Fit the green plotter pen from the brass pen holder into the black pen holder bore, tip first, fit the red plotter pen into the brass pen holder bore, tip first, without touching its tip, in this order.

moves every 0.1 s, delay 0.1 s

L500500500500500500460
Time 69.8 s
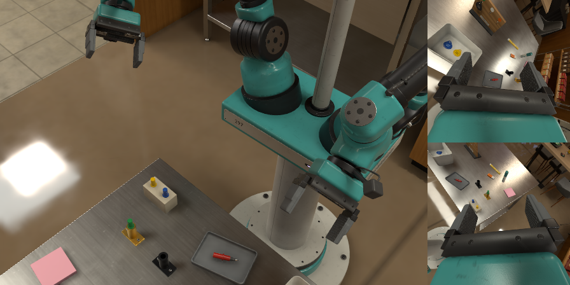C549 R450678460502539408411459480094 L546696367447552432416454529094

L493502503500501497460
L482504507499503491460
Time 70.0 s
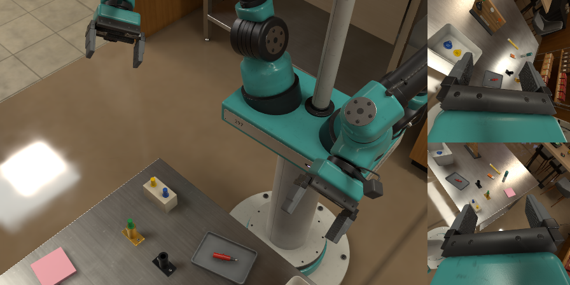C549 R450678460502539408411459480094 L545696367448553433416455530081

L470508511499505487460
L462512514500506486462
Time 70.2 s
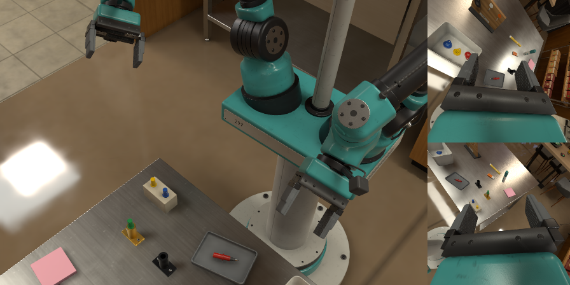C549 R450678460502539408411459480094 L539698370451557434413464533063

L457516516500507485500
L457516516501508485500
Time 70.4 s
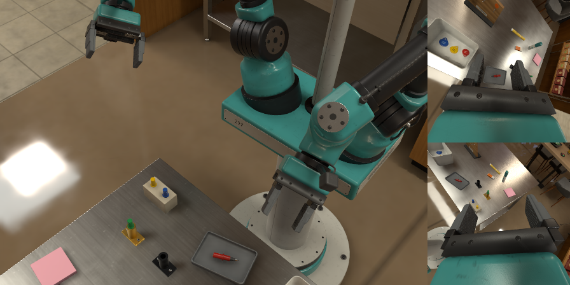C549 R450678460502539408411459480094 L529701373455563437411474537045

L456517517502509485500
L457518517503509485500
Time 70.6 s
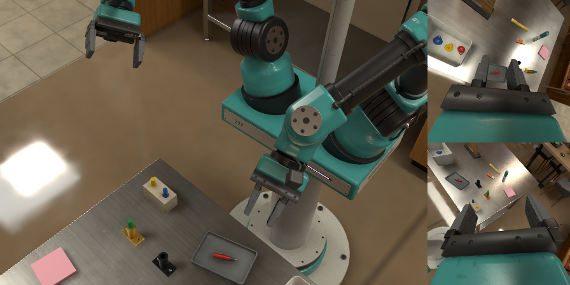C549 R450678460502539408411459480094 L520705377459569440411484543034

L456520518504511485500
L457521517504512487500
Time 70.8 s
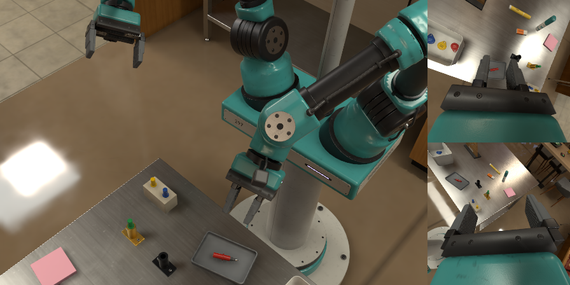C549 R450678460502539408411459480094 L510709381463575446413493549034

L456522517505512488500
L456522517506512488500
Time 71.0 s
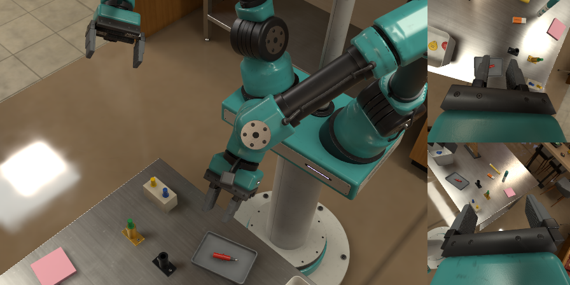C549 R450678460502539408411459480094 L500714384465581452418499557034

L456524518506513489500
L456525518506514490500
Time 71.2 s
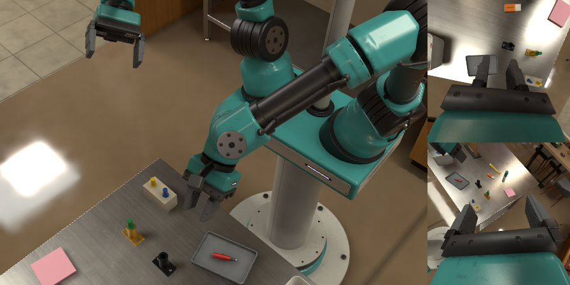C549 R450678460502539408411459480094 L491719388469586459424503565034

L457525518506515491500
L455527518507515491500
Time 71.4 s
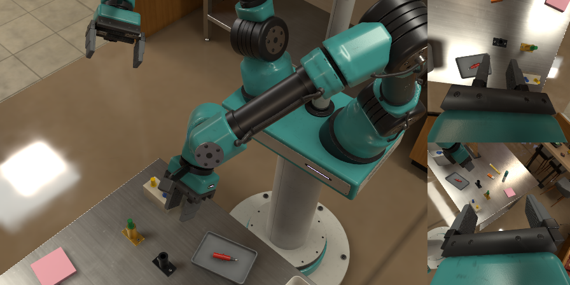C549 R450678460502539408411459480094 L481725392471590467432505573034

L457527517507515492500
L456528518507515494500
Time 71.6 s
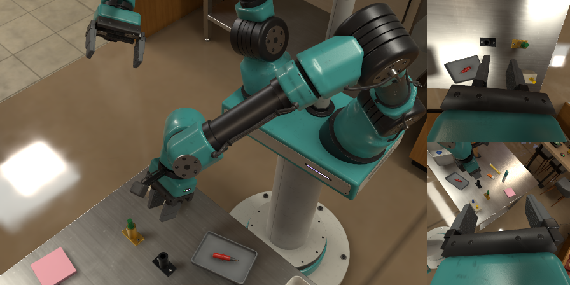C549 R450678460502539408411459480094 L471731396474593475441505580034

L463526516507514495500
L472522512507513496500
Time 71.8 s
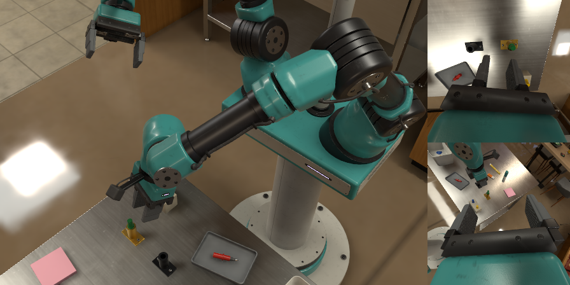C549 R450678460502539408411459480094 L463737400476596483450503586034

L484513506505509498500
L494505502
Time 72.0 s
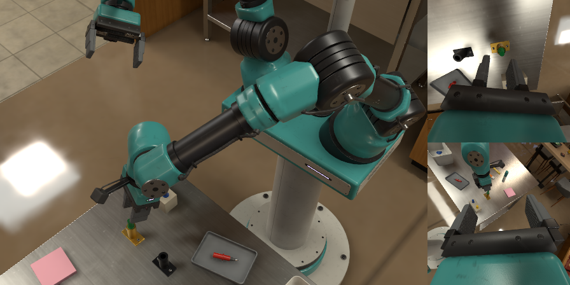C549 R450678460502539408411459480094 L459740401477597489456500590034

hold
hold
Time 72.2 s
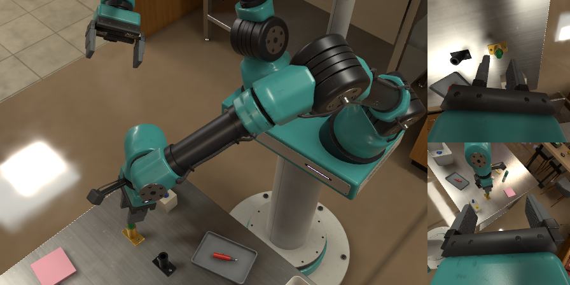C549 R450678460502539408411459480094 L458740402477597489457500590034

L501509500
L502518501499500500492
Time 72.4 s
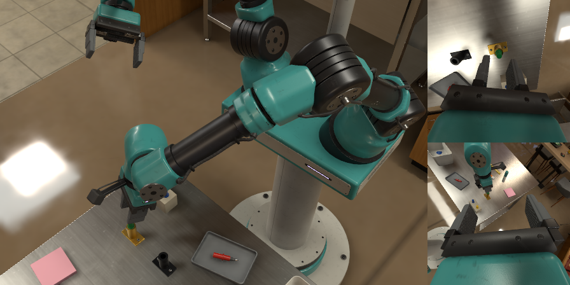C549 R450678460502539408411459480094 L459741402476597489457500590034

L502522502
L501520501
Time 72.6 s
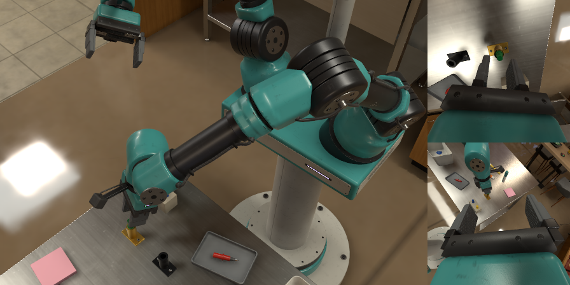C549 R450678460502539408411459480094 L459746402477597489457500590034

L500517500
L500513500
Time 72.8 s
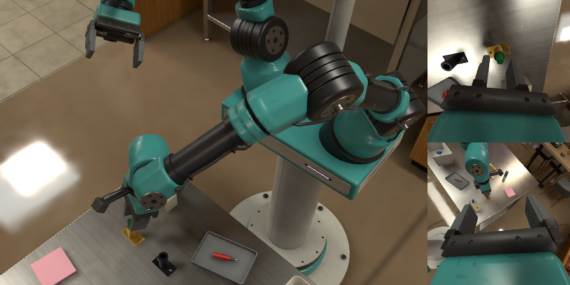C549 R450678460502539408411459480094 L459750402477597489457500590027

hold
hold
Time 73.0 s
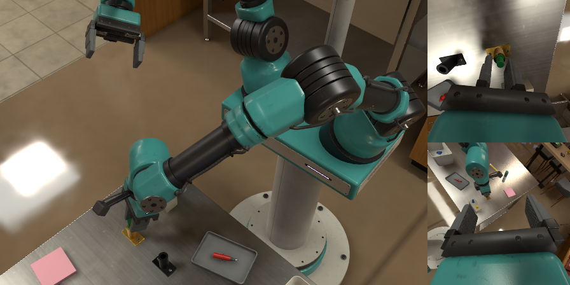C549 R450678460502539408411459480094 L459752402477597489457500590026

L500500500
hold
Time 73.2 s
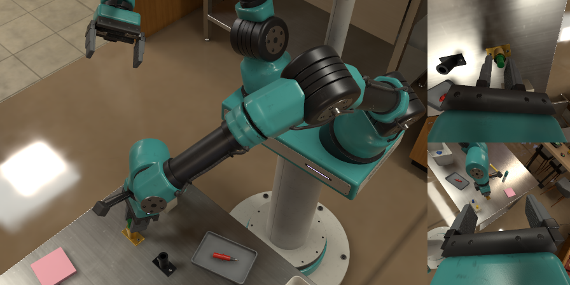C549 R450678460502539408411459480094 L459752402477597488457500590026

hold
hold
L500500500500500500474
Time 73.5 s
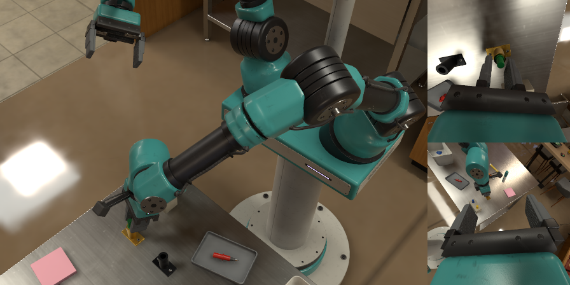C549 R450678460502539408411459480094 L459752402477597488457500590026

hold
hold
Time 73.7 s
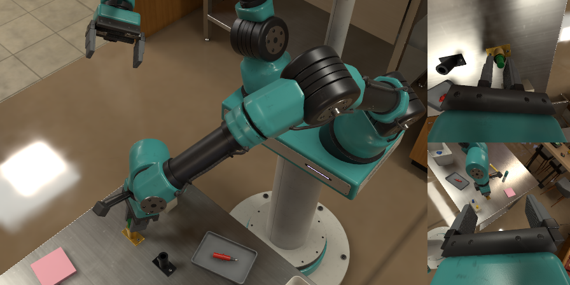C549 R450678460502539408411459480094 L459752402477597488457500590013

hold
hold
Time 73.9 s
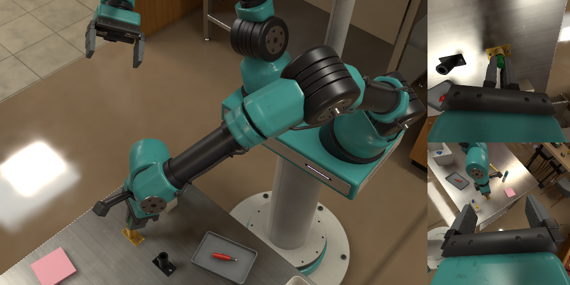C549 R450678460502539408411459480094 L459752402477597488457500590010

hold
L500497500
L500493500
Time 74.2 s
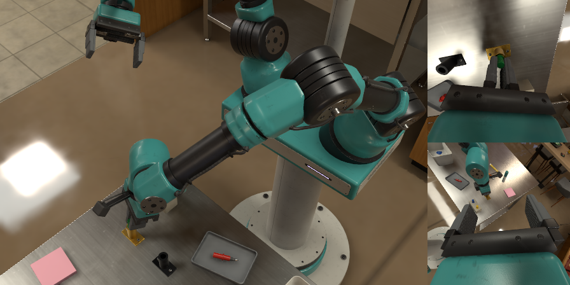C549 R450678460502539408411459480094 L459752402477597488457500590010

L500488500
L500483500
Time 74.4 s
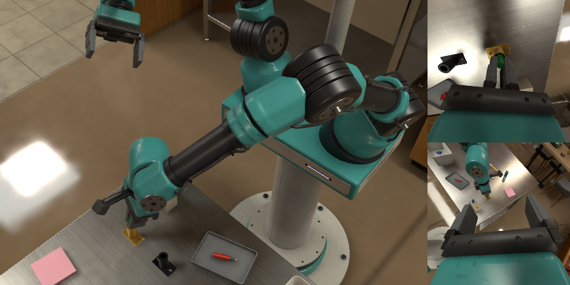C549 R450678460502539408411459480094 L459749402477597488457500590010

L500479500
L500479500
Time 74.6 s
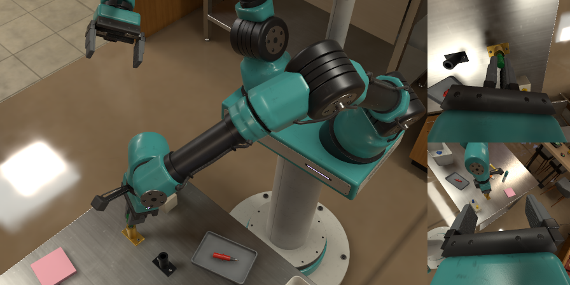C549 R450678460502539408411459480094 L459745402477597488457500590010

L504482496
L511487490
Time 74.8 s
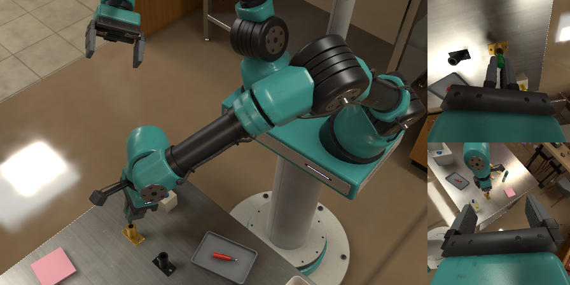C549 R450678460502539408411459480094 L460740402477597488457500590010

L518492483
L524496477
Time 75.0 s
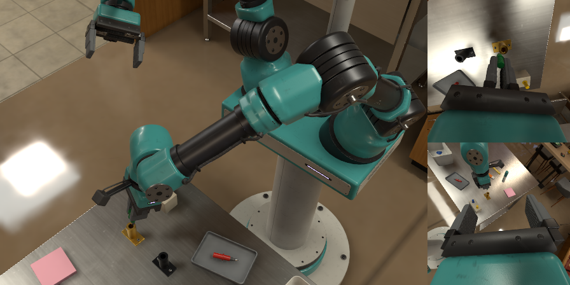C549 R450678460502539408411459480094 L463738398476596488457500590010

L528500474
L529501474
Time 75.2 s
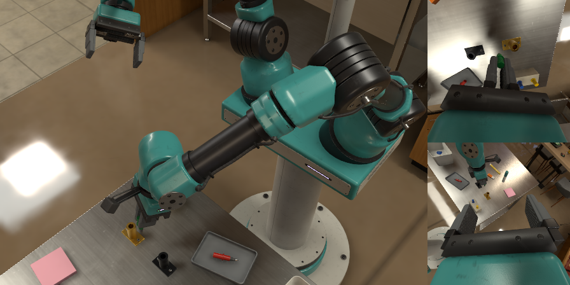C549 R450678460502539408411459480094 L470738392476596489457500590010

L525504477
L518505483
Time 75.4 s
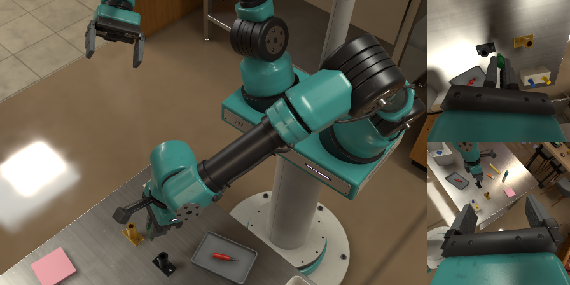C549 R450678460502539408411459480094 L475739387476596489457500590010

L511505490
hold
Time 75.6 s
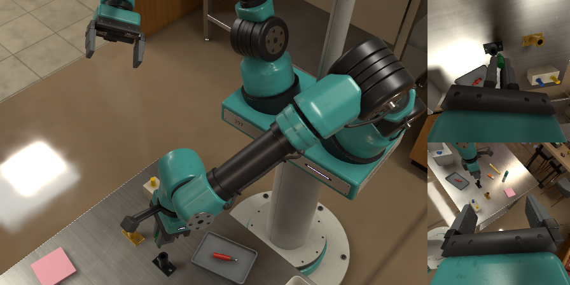C549 R450678460502539408411459480094 L478740385476597489457500590010

hold
L500500500
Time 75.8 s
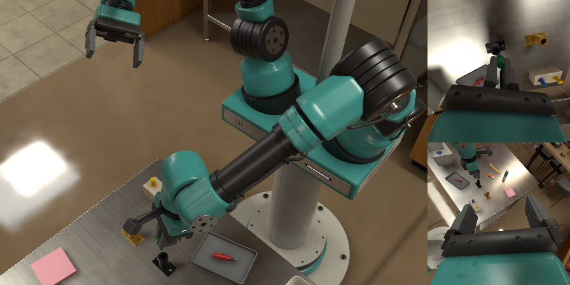C549 R450678460502539408411459480094 L478740385477597489457500590010

hold
L500501499
L501502497
L502504496
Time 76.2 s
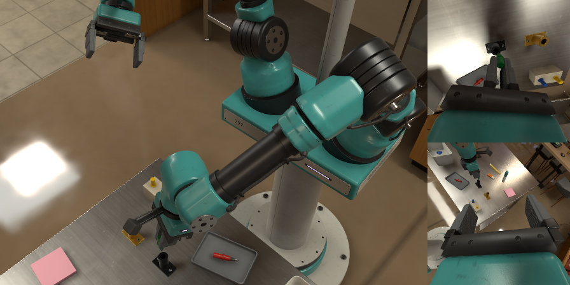C549 R450678460502539408411459480094 L478741384477597489457500590010

L502506497
L501509498
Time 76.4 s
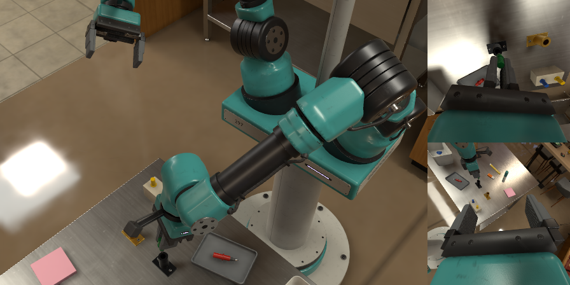C549 R450678460502539408411459480094 L479742383477597489457500590010

L500510499
L500511500
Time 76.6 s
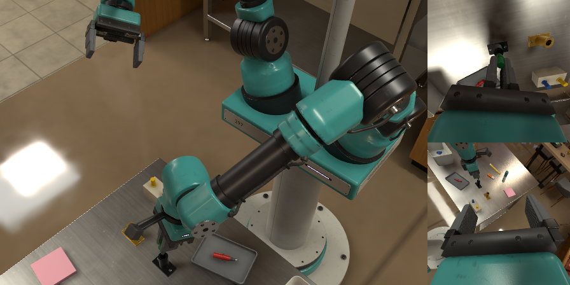C549 R450678460502539408411459480094 L479744383476597489457500590010

L500512500
L500511500
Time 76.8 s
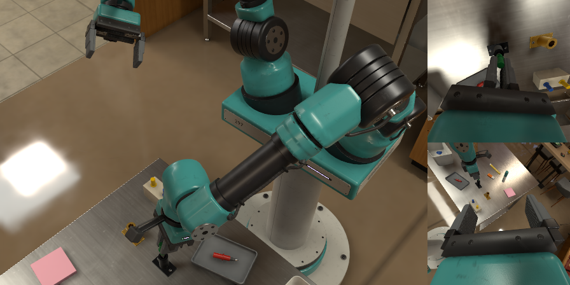C549 R450678460502539408411459480094 L479746383477597489457500590010

L500510500
L500509500
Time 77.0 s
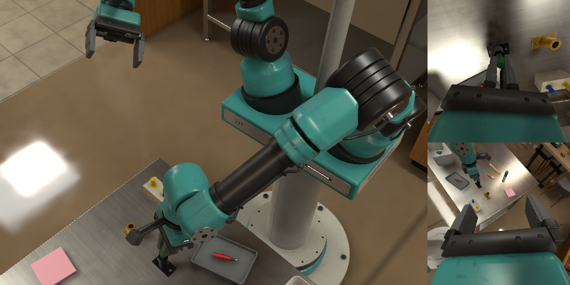C549 R450678460502539408411459480094 L479749383477597489457500590010

L500508500
L500507500
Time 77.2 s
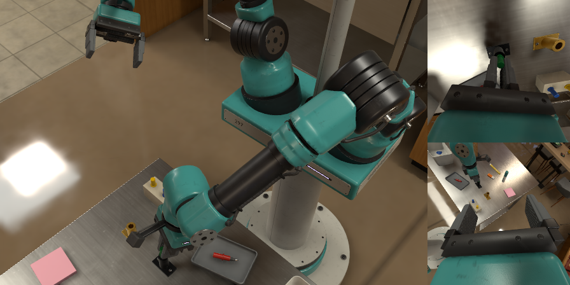C549 R450678460502539408411459480094 L479750383477597489457500590010

L500506500
hold
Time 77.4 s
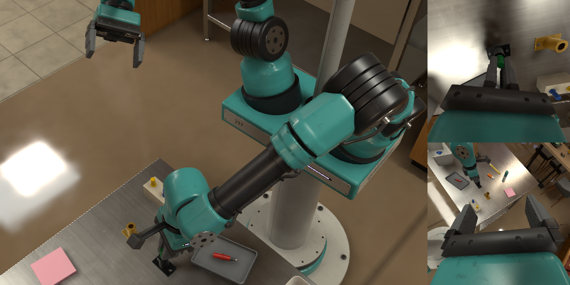C549 R450678460502539408411459480094 L479752383476597489457500590010

L500502500
hold
hold
L500502500500500500512
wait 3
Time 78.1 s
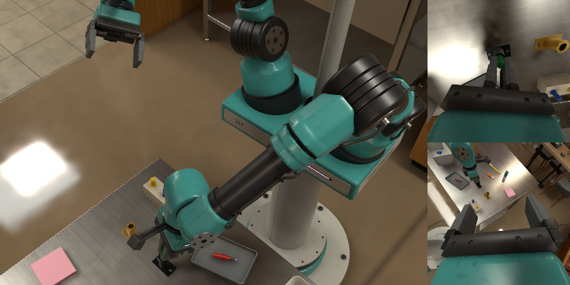C549 R450678460502539408411459480094 L479752383476596488457500590010

hold
hold
